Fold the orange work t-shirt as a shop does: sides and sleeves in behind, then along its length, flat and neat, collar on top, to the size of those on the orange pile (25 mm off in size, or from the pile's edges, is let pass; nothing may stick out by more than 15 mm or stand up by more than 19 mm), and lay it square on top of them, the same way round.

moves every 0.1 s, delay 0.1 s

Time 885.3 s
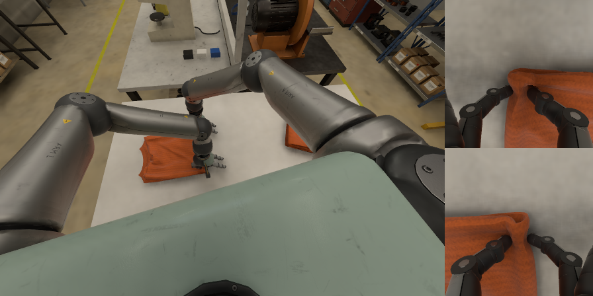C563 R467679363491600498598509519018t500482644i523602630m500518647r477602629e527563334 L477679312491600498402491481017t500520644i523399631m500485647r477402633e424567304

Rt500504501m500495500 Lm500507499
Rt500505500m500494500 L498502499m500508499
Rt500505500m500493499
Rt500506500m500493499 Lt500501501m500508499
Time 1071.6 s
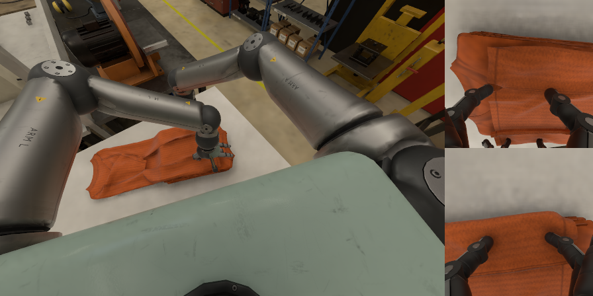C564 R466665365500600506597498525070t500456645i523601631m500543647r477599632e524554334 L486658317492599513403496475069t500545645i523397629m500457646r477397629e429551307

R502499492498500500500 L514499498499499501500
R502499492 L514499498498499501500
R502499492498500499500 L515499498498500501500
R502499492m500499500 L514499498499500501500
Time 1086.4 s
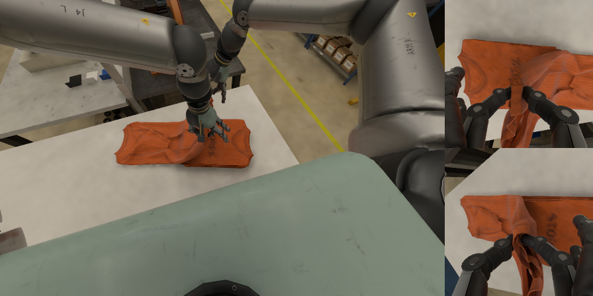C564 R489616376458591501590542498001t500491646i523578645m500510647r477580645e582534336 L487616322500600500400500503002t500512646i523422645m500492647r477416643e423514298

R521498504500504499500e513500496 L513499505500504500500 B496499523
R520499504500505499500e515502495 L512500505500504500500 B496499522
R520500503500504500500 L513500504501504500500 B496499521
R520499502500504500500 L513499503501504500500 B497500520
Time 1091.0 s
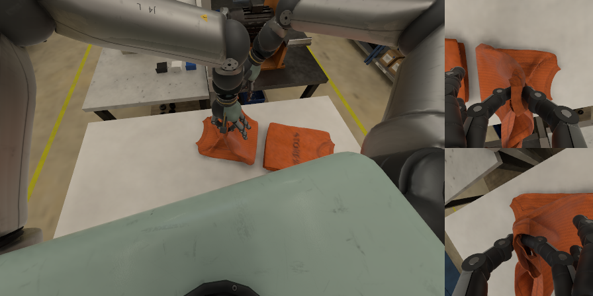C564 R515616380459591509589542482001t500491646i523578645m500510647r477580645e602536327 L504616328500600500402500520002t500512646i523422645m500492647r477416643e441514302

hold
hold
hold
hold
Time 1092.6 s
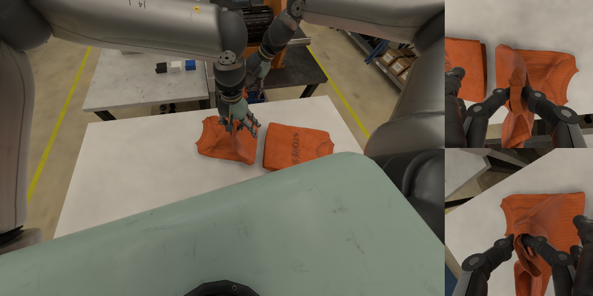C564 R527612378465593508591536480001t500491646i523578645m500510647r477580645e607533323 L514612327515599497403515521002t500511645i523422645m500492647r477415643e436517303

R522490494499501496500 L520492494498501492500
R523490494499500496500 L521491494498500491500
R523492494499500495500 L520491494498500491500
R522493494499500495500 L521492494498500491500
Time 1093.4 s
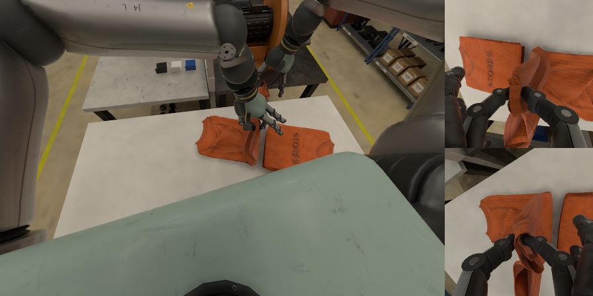C564 R547606374476597505595524479001t500491646i523578645m500510647r477580645e614528316 L533606322539592491410540520001t500511645i523422645m500492648r477415643e435523304

R519497494500500496500e505498495 L519496494499500492500
R518498495499500497500e503496496 L517497494499500493500
R516498496499500497500e502493496 L515498495499500494500
R514498496500500497500e502495496 L513499496499500495500
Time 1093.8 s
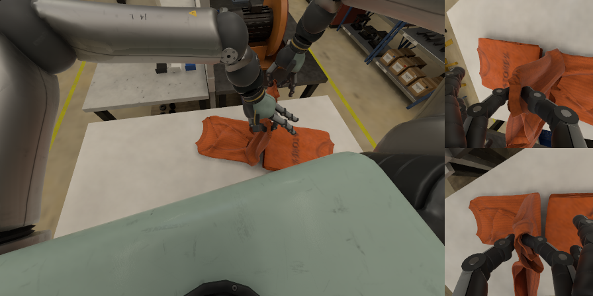C563 R556605372481598504596520479001t500491646i523578645m500510647r477580645e616527313 L541605320548587489415549519001t500511645i523422645m500492648r477415643e435528306

R508498496 L508499497499500496500
L502499497
hold
hold
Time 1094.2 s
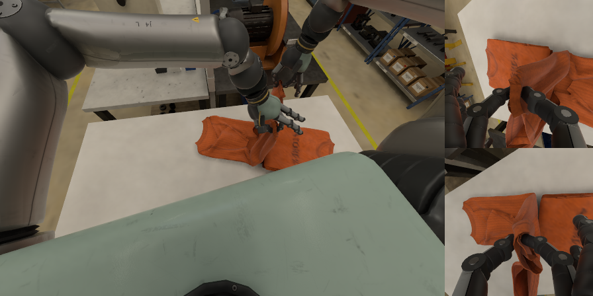C564 R559605372483598504596518479001t500491646i523578645m500510647r477580645e617526312 L544605320552585488417553518001t500511645i523422645m500492648r477415643e435530306

hold
hold
R499499498 L499499498
R498498498
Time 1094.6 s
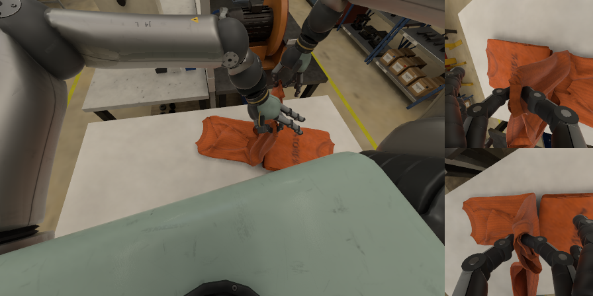C564 R559605372483598504596518479001t500491646i523578645m500510647r477580645e617526312 L544605320552585488417553518001t500511645i523422645m500492648r477415643e435530306

R498498498
hold
hold
L499499498
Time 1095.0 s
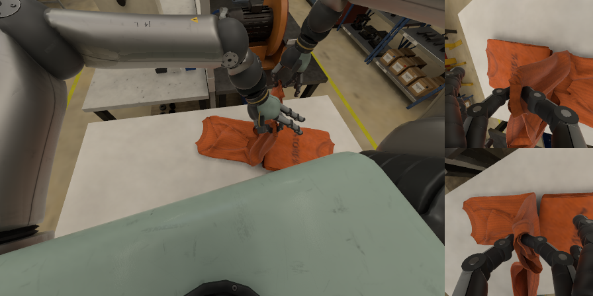C564 R558605372483598504596518479001t500491646i523578645m500510647r477580645e617526312 L544605320552585488417553518001t500511645i523422645m500492648r477415643e435530306

hold
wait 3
R494502499 L494502500501500501500
R488505500 L489505501
R485507502 L485507501500500501500
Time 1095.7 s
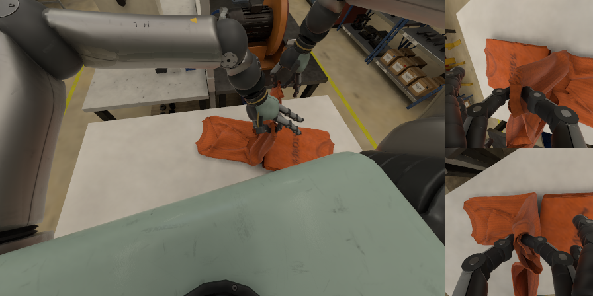C563 R557606372483598504596518479001t500491646i523578645m500510647r477580645e616526312 L542606320551585489417552519001t500511645i523422645m500492648r477415643e435530306

R483508502 L483508502500500502500
R483508502 L483509502
R483509502 L483510502501500502500
R482511502501500499500 L483511501
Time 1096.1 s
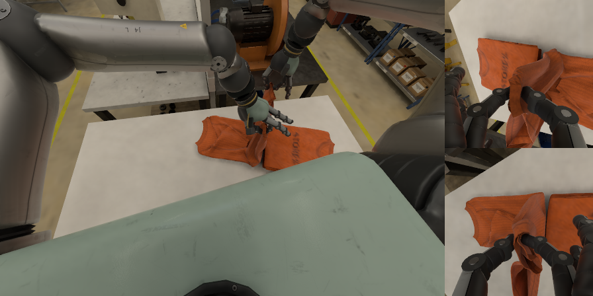C564 R550610373483598504596517479001t500491646i523578645m500510647r477580645e613526316 L536610321549586489416551519001t500511645i523422645m500492648r477415643e431531306

R481512502501500498500 L482512502
R480513502501500498500 L481514503501500501500
R481513502501500498500 L481514503
R481514502502500497500 L482514502501500501500
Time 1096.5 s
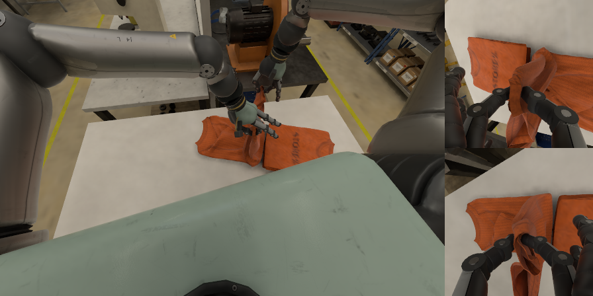C564 R541617375486599505597515479001t500491646i523578645m500510647r477580645e605527323 L527617323548587490415549519001t500511645i523422645m500492648r477415643e424534305

R482514502502500497500 L482514502
R482514502501500498500 L483514502501500500500
R483513502501500498500 L483514502501500500500e490505498
R483513501501500498500 L484513502501500501500e491502498
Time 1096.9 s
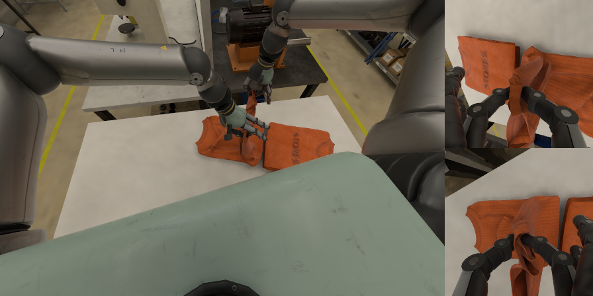C564 R535622377489599506597512479001t500491646i523578645m500510647r477580645e599528327 L521622325547588491415548520001t500511645i523422645m500492648r477415643e420536304

R484513501501500498500e479503511 L484513501
R485512501501500498500 L486512501501499500500
R486510502501500498500 L487511501
R488510501 L488511501501500501500
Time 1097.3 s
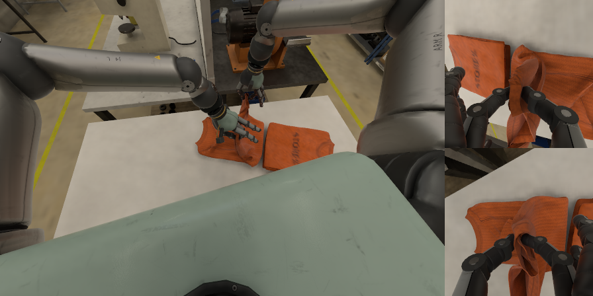C564 R528629378493599507598509480001t500491646i523578645m500510647r477580645e591529332 L515629326547588492414547520001t500511645i523422645m500492648r477415643e416538303

R489508500501500499500 L490509501
R494504499 L494505500
hold
hold
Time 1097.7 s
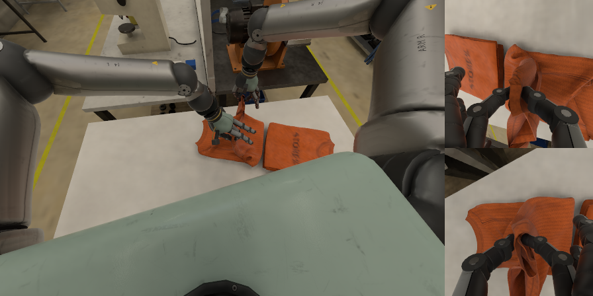C564 R525632379494600508598507480001t500491646i523578645m500510647r477580645e586531334 L511632327546588493414547520001t500511645i523422645m500492648r477415643e415540303

hold
R499499499
hold
hold
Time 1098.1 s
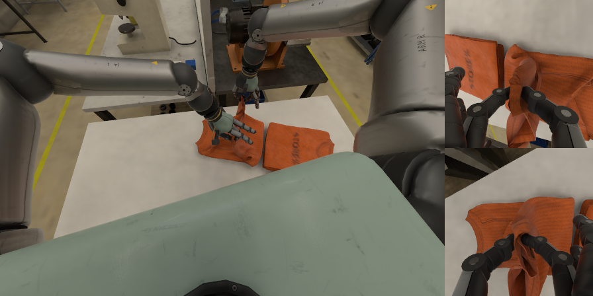C564 R525632379494599508598508479001t500491646i523578645m500510647r477580645e586531334 L511632327546589493414546520001t500511645i523422645m500492648r477415643e414540303

hold
hold
R496499499501500499500 L496500499
R492500500 L491501500
R489501501500501499500 L487501500501500500500
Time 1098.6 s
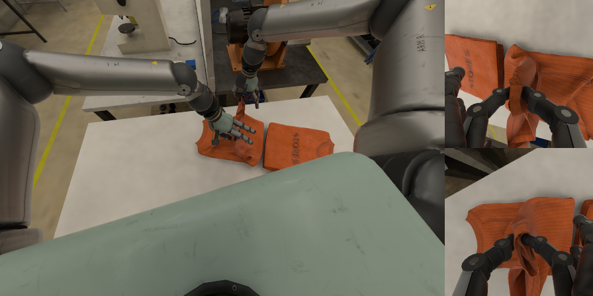C564 R525632379495599509598507480001t500491646i523578645m500510647r477580645e585531334 L511632327546589493414546520001t500511645i523422645m500492648r477415642e414540303

R487501501500501499500 L486502501
R486501501501500498500 L486502501
R486502501 L486502501
R486502501501500498500 L485502501501500500500
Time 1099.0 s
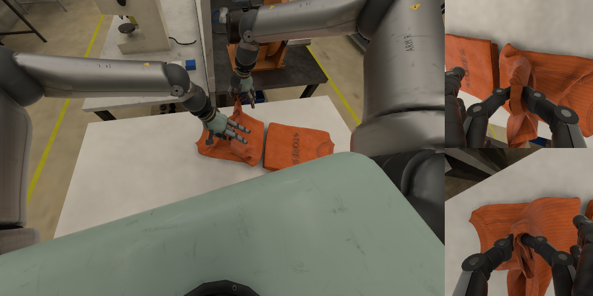C564 R519633380497600509598505479001t500491646i523578645m500510647r477580645e578532337 L505633328546589494414546521001t500511645i523422645m500492648r477415642e409540301

R487502501 L485502500501500501500
R487502500501500499500 L485502500
R488501501501500499500 L487502501
R489501501501500499500 L489502501
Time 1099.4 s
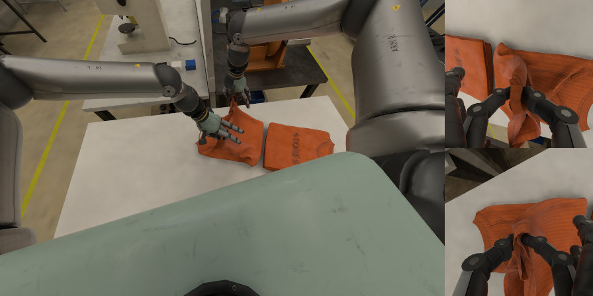C564 R514634381499600510598504479001t500491646i523578645m500510647r477580645e573532338 L499634329545589494413545521001t500511645i523422645m500492648r477415642e406540299

R491501500501500499500 L490501500501500500500
R495500500 L494500499
R498499499
L500499499
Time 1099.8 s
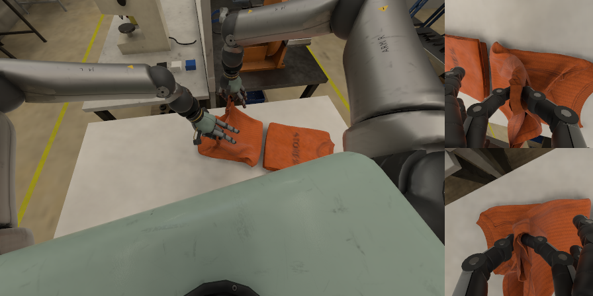C564 R511635382500599511598502479001t500491646i523578645m500510647r477580645e569533339 L496635329545589495413545522001t500511645i523422645m500492648r477415642e403540298

hold
hold
hold
hold
R496503499500500499500 L496504500
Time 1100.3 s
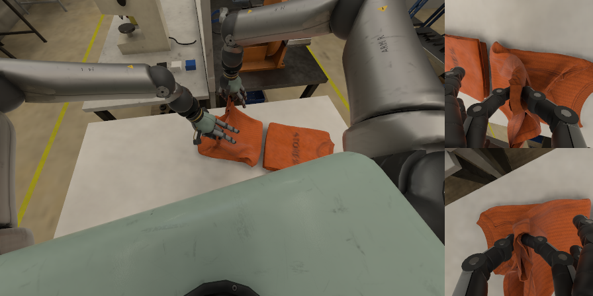C564 R511635382500599511598503479001t500491646i523578645m500510647r477580645e569533339 L496635329545589495413545522001t500511645i523422645m500492648r477415642e403540298

R493508500501500498500 L493508500
R490511500501500498500 L491511501501500500500e498505499
R489512501502501498500 L490513501e498505499
R488513500502501498500 L489514501501500500500e496505499
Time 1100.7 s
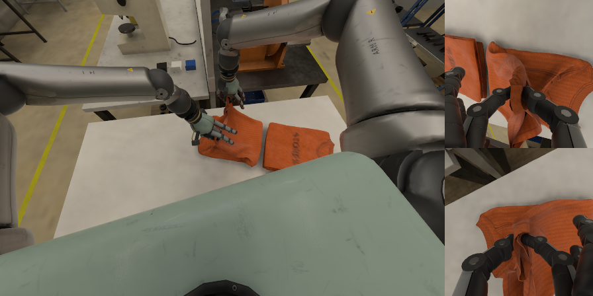C564 R508638382502599512598501479001t500491646i523578645m500510647r477580645e564535340 L493638330545589495413545522001t500511645i523422645m500492648r477415642e402542298

R488515500502500498500 L489515501501500501500e497509499
R488515501502500498500 L489515502502500501500e496510499
R488517500502500497500 L489517501e497510499
R487516501502500497500 L489517502502499500500e496509499
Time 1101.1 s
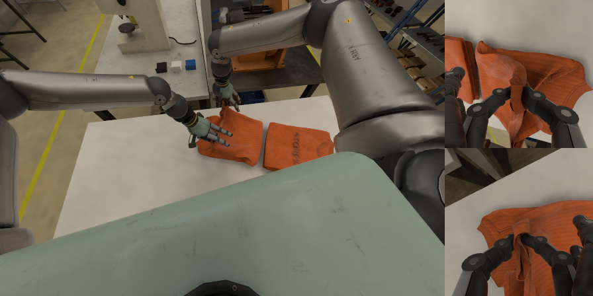C564 R503645383505599514598498478001t500491646i523578645m500510647r477580645e557539340 L489645331544590497413544523001t500511645i523422645m500492648r477415642e401545297

R487519500502500497500 L489519502
R488518501502501498500 L489518501501500500500
R489518501502501498500 L490517501502500500500
R490518501502500498500 L490518501
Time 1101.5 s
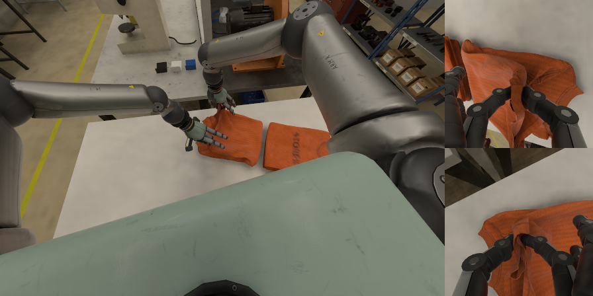C564 R498653384509598516597494478001t500491645i523578645m500510647r477580645e547544340 L484653332544590499413544523001t500511645i523422645m500492648r477414642e399549296

R490517500502500498500 L490518501502500500500
R490516500502500499500 L491517502502500500500
R490516500502500499500 L492517501502500501500
R491516500502500498500 L493516501502500501500
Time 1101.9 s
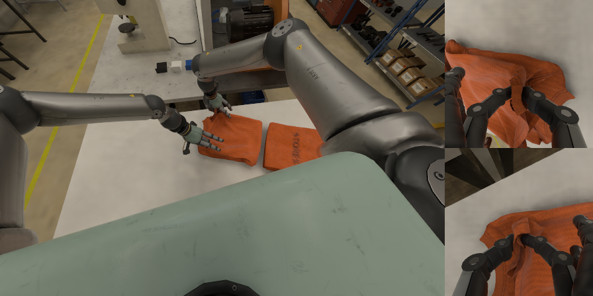C564 R494661385512598519597492477001t500492645i523578645m500510647r477580645e539551339 L480661333544590501413543524001t500511645i523422645m500492648r477414642e398554295

R493515500502500498500 L494514500502500500500
R494513500502500499500 L494513500e502506500
R495510500502501499500 L495511500
R497506499 L498506500501500500500
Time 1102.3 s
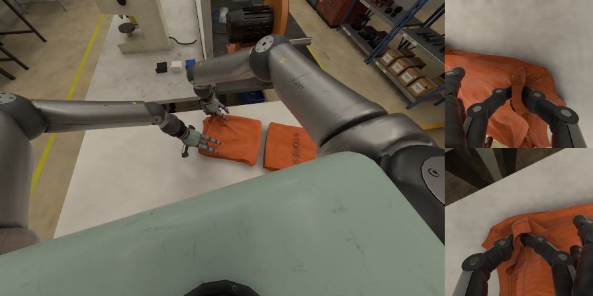C564 R490669386515597521597490477001t500492645i523578645m500510647r477580645e530558336 L477669334544590503413542525001t500511645i523422645m500492648r477414642e398558294

hold
hold
hold
L501499499
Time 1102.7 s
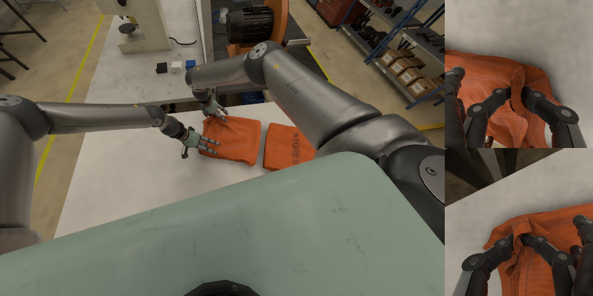C564 R489670386515596522597490476001t500492645i523578645m500510647r477580645e529559336 L476671334544590503413542525001t500511645i523422645m500492648r477414642e398559294

hold
R502499499 L502499500
R503499499
hold
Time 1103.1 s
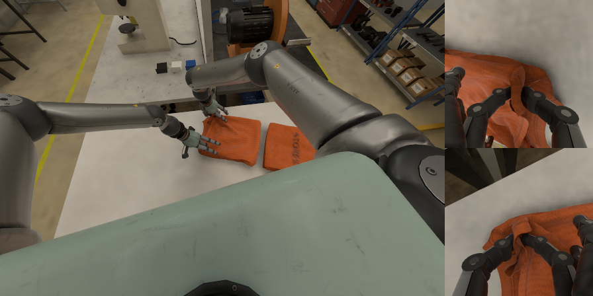C564 R489670386515596522597490476001t500492645i523578645m500510647r477580645e529559336 L476671335544590503413542525001t500511645i523422645m500492648r477414642e398559294

hold
hold
R500501499 L500501498500500502500
R499504498 L499503498501499503500
R498506497 L499503498501499504500
